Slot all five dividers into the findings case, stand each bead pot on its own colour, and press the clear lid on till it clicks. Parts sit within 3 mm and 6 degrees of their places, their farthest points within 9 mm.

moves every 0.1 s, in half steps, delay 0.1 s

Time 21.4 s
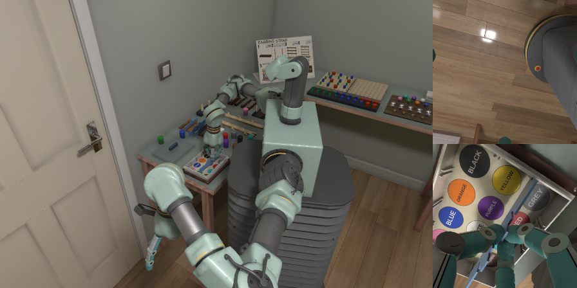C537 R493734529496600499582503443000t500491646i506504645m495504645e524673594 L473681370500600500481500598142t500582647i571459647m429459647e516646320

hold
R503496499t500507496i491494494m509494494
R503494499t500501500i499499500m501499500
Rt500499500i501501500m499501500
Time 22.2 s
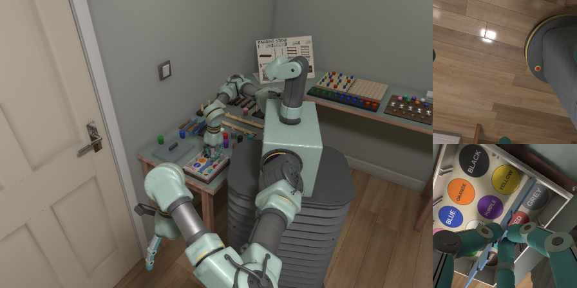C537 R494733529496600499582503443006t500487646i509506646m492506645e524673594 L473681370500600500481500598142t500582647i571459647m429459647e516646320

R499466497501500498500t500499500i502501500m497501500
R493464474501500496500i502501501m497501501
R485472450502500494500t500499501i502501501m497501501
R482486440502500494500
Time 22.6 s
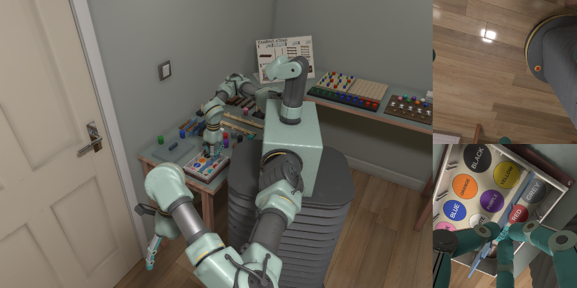C537 R493729527497600500582502443011t500486646i511507646m489507646e522671593 L473681370500600500481500598142t500582647i571459647m429459647e516646320

R484496448
R492500468
hold
R502498497i501500501
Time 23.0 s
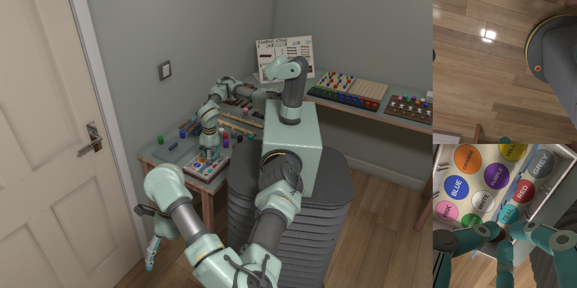C537 R490728519499600500582501443013t500485647i512507646m488507646e512672586 L473681370500600500481500598142t500582647i571459647m429459647e516646320

hold
Rm499500500
hold
R502500501
R503506499
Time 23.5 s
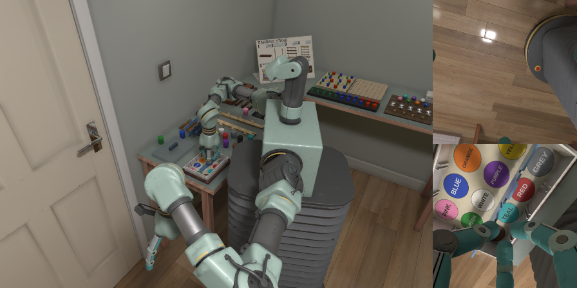C537 R490728519499600500582501443014t500485647i513508647m487507646e511672586 L473681370500600500481500598142t500582647i571459647m429459647e516646320

R503510499
R502512501
R502514501
R503516499
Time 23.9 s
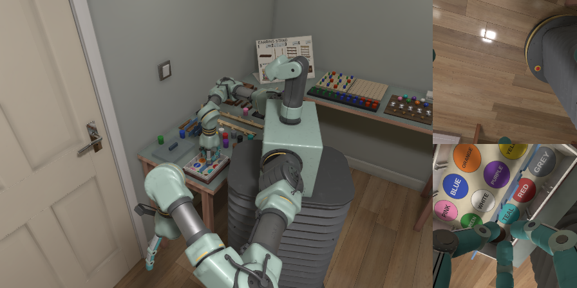C537 R490729519499600500582501443013t500486646i513508647m487507646e511673586 L473681370500600500481500598142t500582647i571459647m429459647e516646320

R503520499
R504524501t500496502
R504526501t500495503
R506526499t500494503
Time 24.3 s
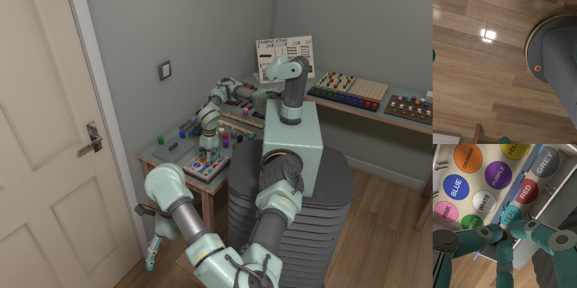C537 R490731519498600500582502443012t500488644i513508647m487507646e511673586 L473681370500600501481500598142t500582647i571459647m429459647e516646320

R504522501t500494503
R506518502t500494504
Rt500493504
Rt500492505
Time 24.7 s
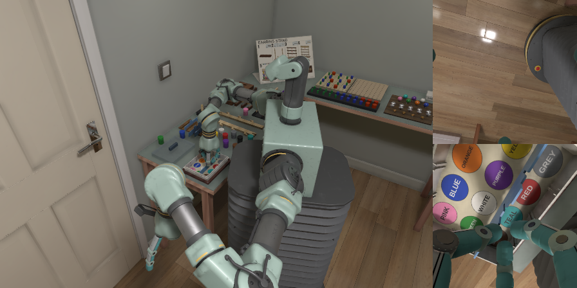C537 R490732519498600501582502443012t500488645i513507647m487507646e511674586 L473681370500600501481500598142t500582647i571459647m429459647e516646320

hold
Rt500491505
Rt500491504
Rt500491504
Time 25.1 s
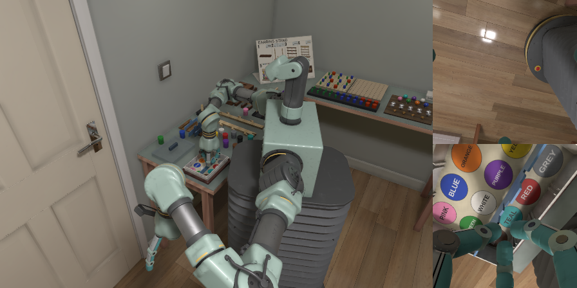C537 R490732519498600501583502444013t500487646i513507647m487507646e511675586 L473681370500600501481499598142t500582647i571459647m429459647e516646320

R505508503t500490504
R505496503
R507484507t500490504
R521478523499500497500
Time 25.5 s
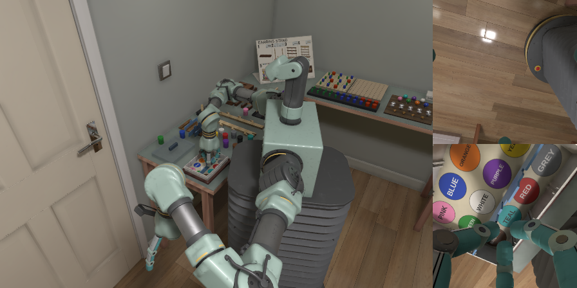C537 R490732519499600501583501444017t500481648i513507647m487507646e511674586 L473681370500600500481500598142t500582647i571459647m429459647e516646320

R531480540t500497501
R535492542t500505498
R528502533t500507497
R518506519t500506497
